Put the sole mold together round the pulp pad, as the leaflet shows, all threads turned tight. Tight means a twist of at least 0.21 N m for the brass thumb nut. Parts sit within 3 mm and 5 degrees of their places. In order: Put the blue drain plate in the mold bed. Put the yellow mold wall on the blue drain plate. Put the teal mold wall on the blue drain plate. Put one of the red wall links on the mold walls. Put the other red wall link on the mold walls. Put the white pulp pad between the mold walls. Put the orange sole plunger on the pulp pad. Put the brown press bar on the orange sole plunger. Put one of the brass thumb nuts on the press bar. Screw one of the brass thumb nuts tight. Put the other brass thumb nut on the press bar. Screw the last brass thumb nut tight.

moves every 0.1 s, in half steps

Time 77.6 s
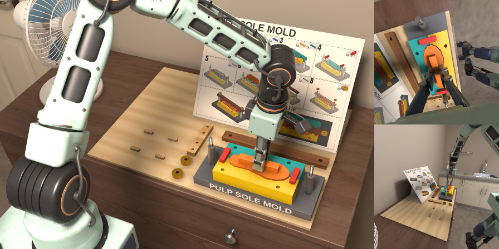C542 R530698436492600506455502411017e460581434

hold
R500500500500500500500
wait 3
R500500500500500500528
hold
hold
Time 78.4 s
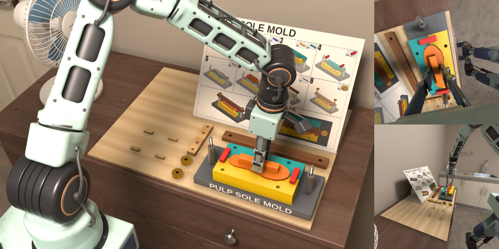C542 R530698436492600506455502411032e460581434

hold
hold
hold
R500496500
R500486500500502498500
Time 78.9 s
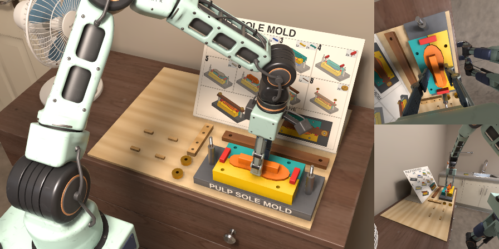C542 R530698436492600506455502411045e460581434

R500470502
R501454508
R506452521498500498500
R514466548495500497500
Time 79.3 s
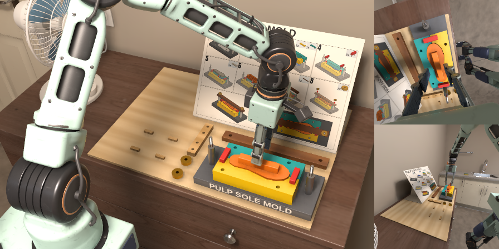C542 R531689438494600506454502411045e457578432

R523488573495500495500
R530514590495500495500
R532536594495500495500e512558557
R529552586495502493500
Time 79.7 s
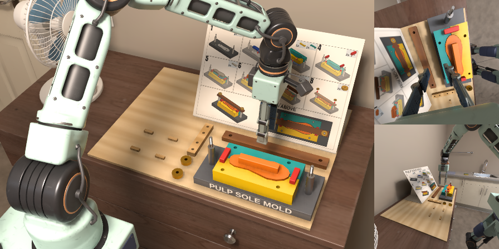C542 R536689454497600502454500411045e458587442

R522560567
R516560544499500496500
R510552521
R503536508
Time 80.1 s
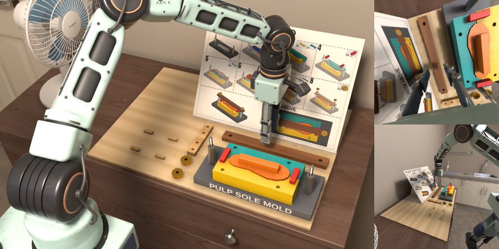C542 R540703467500600499454499411045e461598449

R500522502502500498500
R502510500
hold
hold
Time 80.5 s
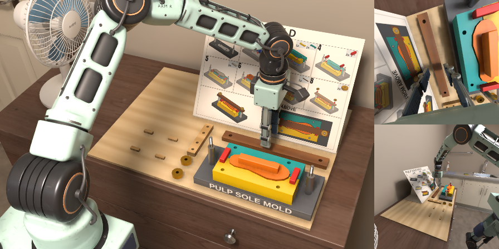C542 R540706467501600499454500411045e461599449

R500500498
hold
hold
hold
R502510498
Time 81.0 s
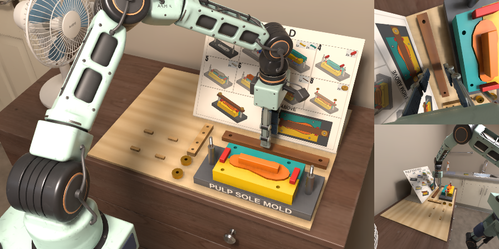C542 R540706467501600500454500411045e461598449

R502518498500500502500
R501528496
R502534498
R500528500
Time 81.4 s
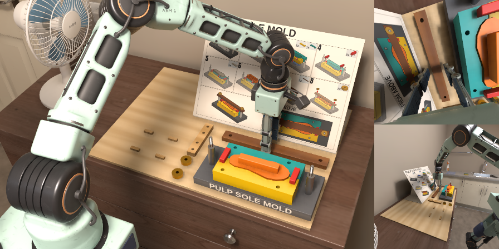C542 R540712466500600500454500411045e464601450

R500518500
R500510498
hold
hold
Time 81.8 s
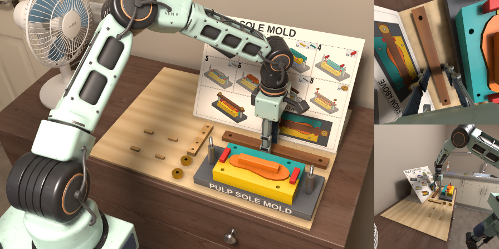C542 R540714466500600500454500411045e464602450

hold
R500500500500500500475
hold
hold
hold
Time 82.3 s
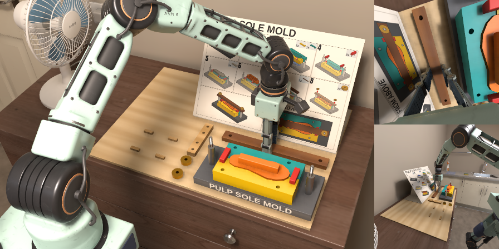C542 R540714466500600500454500411030e464602450

hold
hold
R500494500
R500482500
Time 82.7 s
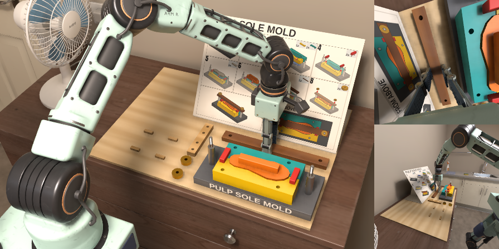C542 R540714466500600500454500411029e464602450

R497466496
R494450487e482472489
R487432474e475458482
R479418461e467444471
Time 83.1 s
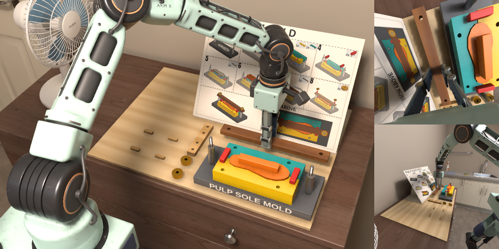C542 R539706464500600500454500411029e460596448

R475412450e463436464
R469414440e462436458
R469420436e462438454
R468428434e463444452
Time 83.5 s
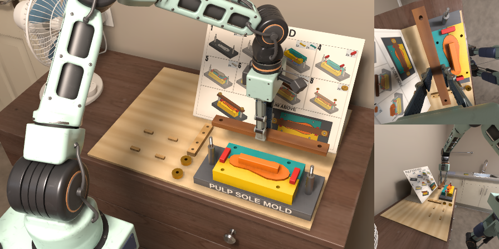C542 R534687453501600500454501411029e452581438

R471444440e468454457
R472464446e475466464
R481490459e486480478
R488516476e499496494
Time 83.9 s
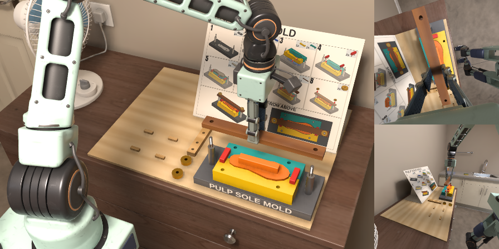C542 R527677440500600500454500411029e446573430

R496528489e505504505
R499526496e505508507
R500516498e505506505
R500506500e502502502
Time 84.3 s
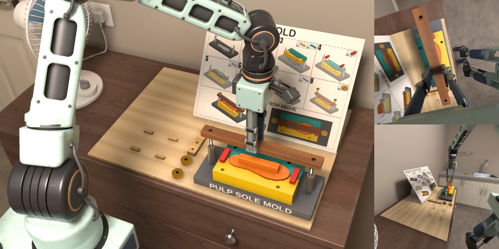C542 R526682438500600499454499411029e447574431

R500502502
hold
hold
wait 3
R500502500
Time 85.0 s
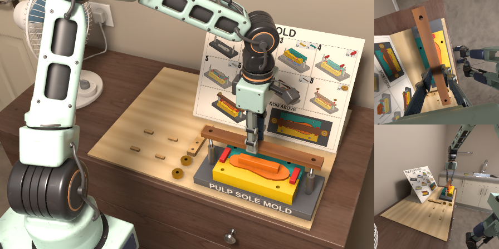C542 R527683438500600500454500411029e447574431

R500506500502498500500
R500510500
R500510500
R500510500
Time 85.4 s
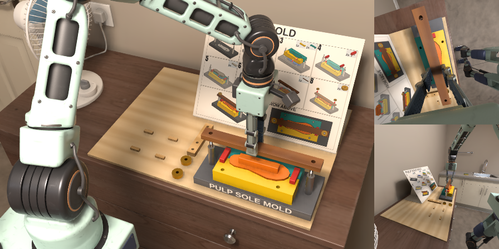C542 R527685438500600500455500411029e448575431

R500510498
R498510498
R498510498502500498500
R498506498501500496500
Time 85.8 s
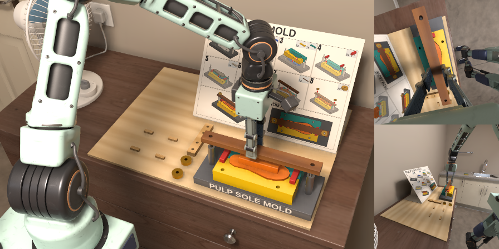C542 R526687438501600501454502411029e448575431

hold
R498500500
hold
hold
hold
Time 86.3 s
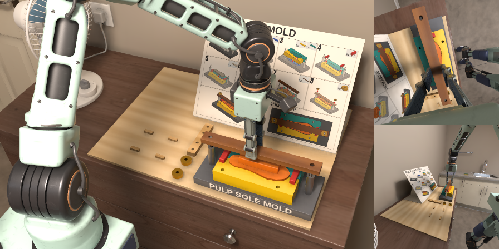C542 R526687438502600501454502411029e448574431

R498504498504500497500
R498508498503500495500
R498508498501500496500
R498510498500500498500
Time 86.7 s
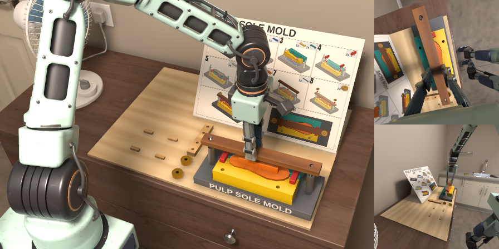C542 R526689438505600503454505411029e447573430

R498512498
R498512498
R498512498
R498510498
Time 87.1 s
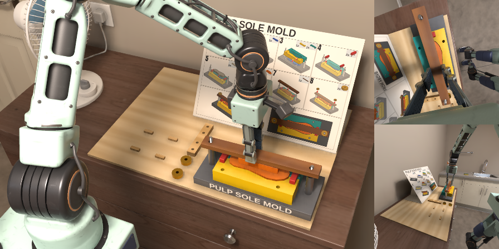C542 R526691438505600503455505411029e447574431

R500508498499500504500
R502506500497500507500
R502506500495500507500
R502504500495500505500
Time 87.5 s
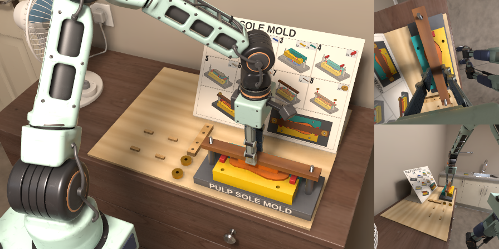C542 R526693438501600501454501411029e450576433

R502506500
R502504500500500502500
R502504500500500500500
hold
hold
R500500500
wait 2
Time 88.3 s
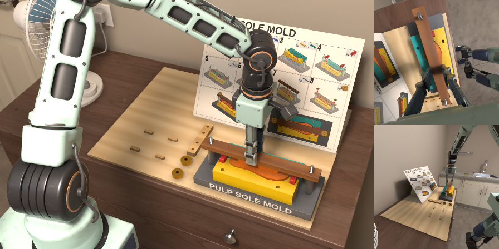C542 R526693438500600500454500411029e451577434

hold
R502500500500500500517
hold
R500500500
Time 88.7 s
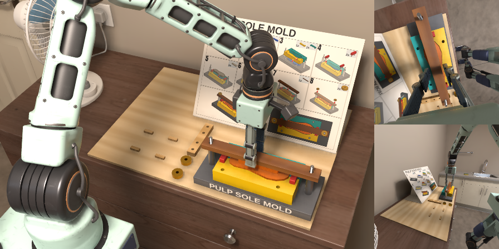C542 R527693438500600500454500411042e451577434

hold
R500496500
R500486500
R498474500500498500500
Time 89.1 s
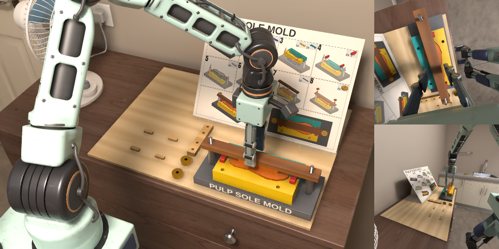C542 R526691438500600500454500411046e450577433

R487464498500494500500
R471464495500482500500
R441472490500464500500
R419484488500450500500
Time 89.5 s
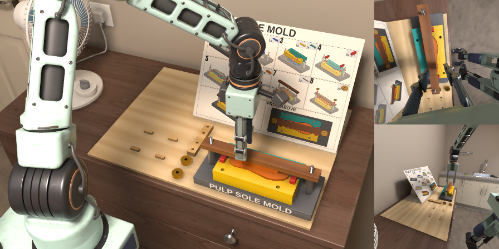C542 R517684437500600500472500404046e444570426

R407496490500440500500
R410506495498434502500
R415512502498432502500
R420516508500434500500
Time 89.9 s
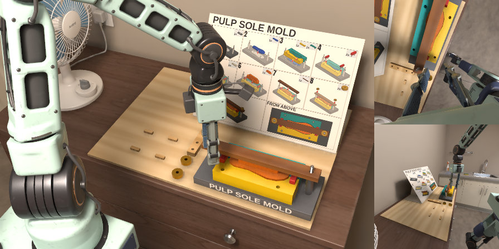C542 R498686437500600500521500402046e435562410

R427522513500434500500
R434526519500434502500
R442530528498434502500
R451534533500436500500
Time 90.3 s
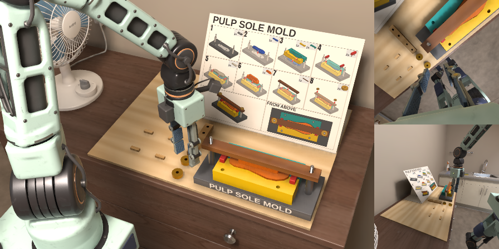C542 R485692441500600500566500425046e433560405

R457542536500438500500
R469546534500448502500e498516549
R478552528500462502500
R489548518502478500500
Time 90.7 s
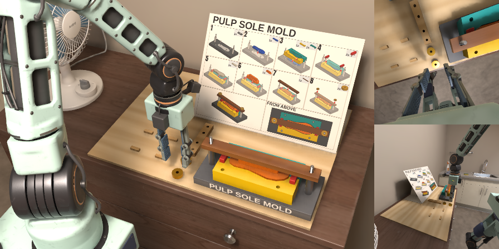C542 R478702448500600499587500451046e433563415

R497534507502490500500
R500518500
hold
R500502500
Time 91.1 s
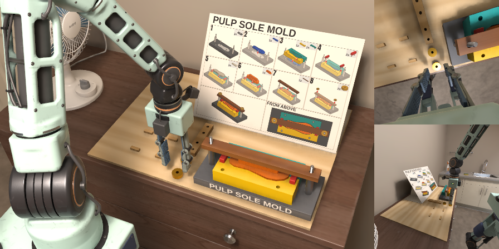C542 R478706449500600500589500454046e435565419

hold
hold
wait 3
R500510500
R500518500
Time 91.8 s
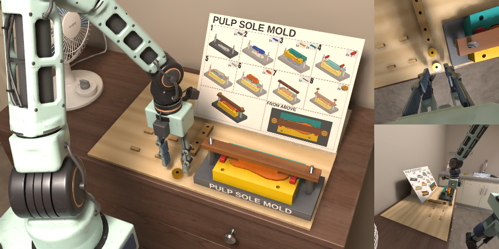C542 R478707449500600500588500453046e435565419

R500528500
R500532498
R500526498
R500516500
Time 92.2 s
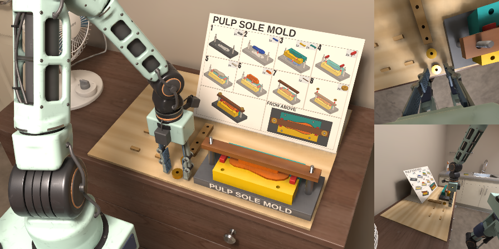C542 R478713448500600500589500454046e438568424

R500508500
hold
hold
hold
R500500500500500502473
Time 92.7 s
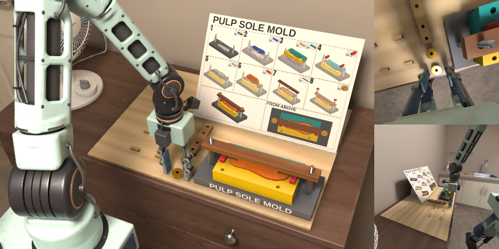C542 R478714448500600500589500454046e438569425

hold
hold
hold
hold
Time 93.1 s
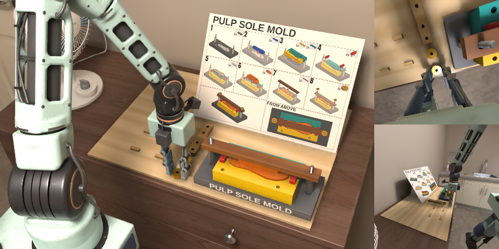C542 R478714448499600500589501453029e439569425

hold
R500494500
R500484500
R499466496500492500500
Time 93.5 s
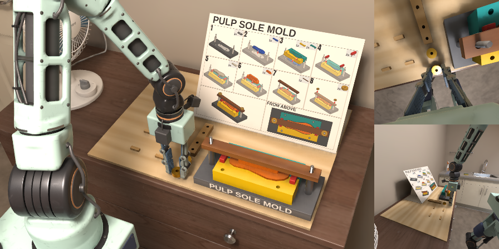C542 R478712448499600500589501454029e438568424

R500448490500482500500
R501434482500468500500
R506424475500450500500
R514420475500438500500
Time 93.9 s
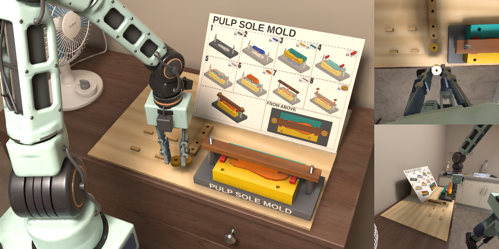C542 R479696444500600501598501482029e435561408

R523428482498434500500
R534436494498432500500
R540442507500434500500
R547448516500434500500
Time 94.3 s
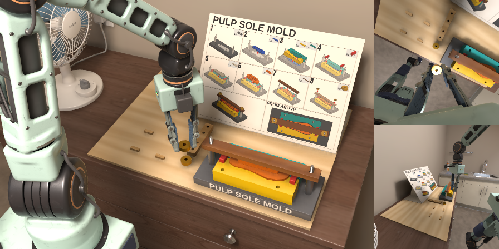C542 R487682443499600501595501532029e436558397

R555456525500434500500
R558468531500440500500
R554482533502448500500e514512548
R544502529502460500500e514514546
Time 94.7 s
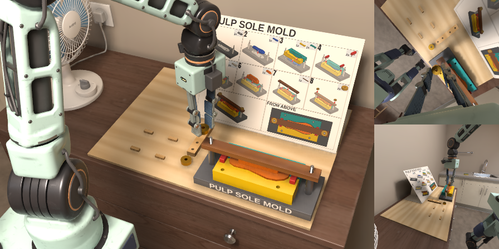C542 R498676450498600500574501568029e439560404

R530520521502476498500
R516528509500488498500
R505522503
R500514500
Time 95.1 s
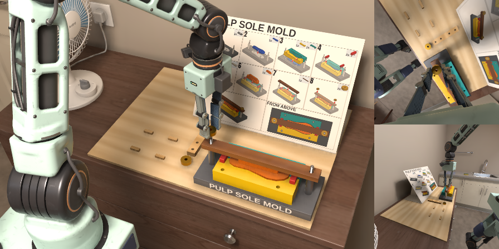C542 R501681452499600500568501574029e441562410

R500508500
R500504500
hold
hold
hold
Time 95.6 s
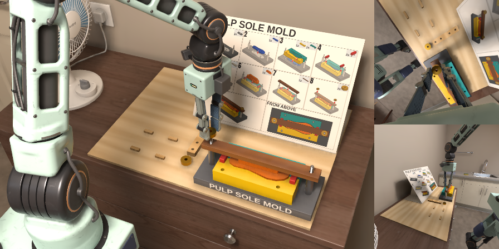C542 R501682452499600500568501574029e442563411

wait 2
R500502502
R500506502502500500500
R500508502
R500508500
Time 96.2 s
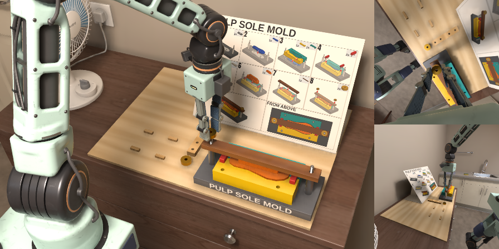C542 R501684452499600501568500574029e442563411

R500510500
R500510500
R500498500
hold
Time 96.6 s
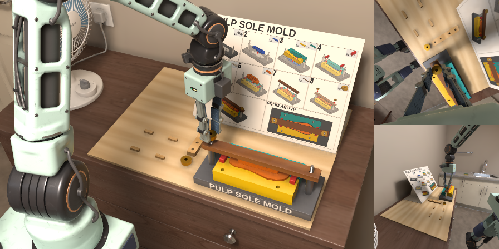C542 R501684452499600500568500574029e442563412

hold
hold
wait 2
R500496500
R500492500500500498500
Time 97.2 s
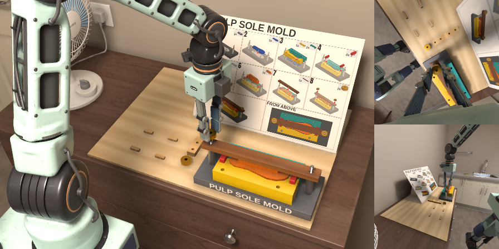C542 R501684452499600501568500574029e442563411

R500490500
R498492500
R500494500
hold
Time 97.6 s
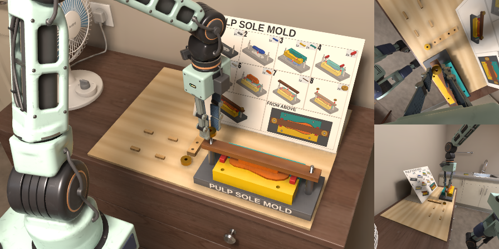C542 R501682452500600500568499574029e441562410

hold
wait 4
R500502500
R500506500
R500508500
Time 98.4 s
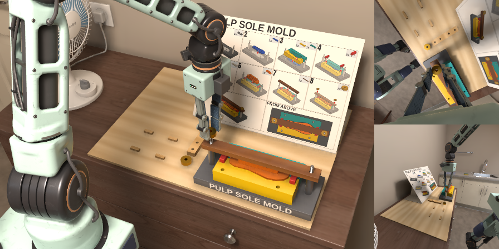C542 R501683452500600500568500574029e441562411

R500510500
R500510500
R500510500
R500510500
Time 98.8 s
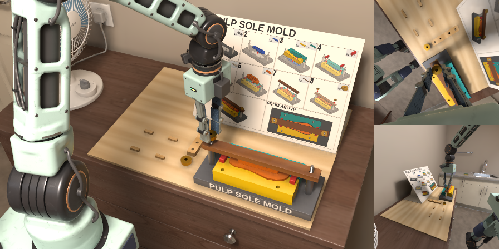C542 R501685452500600500568500574029e442563412

R500510500
R500510500
R500510500
R500510502
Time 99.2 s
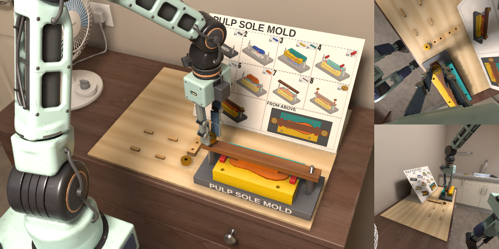C542 R501687452500600500568500574029e443564413

R500508502
R500500500
hold
hold
hold
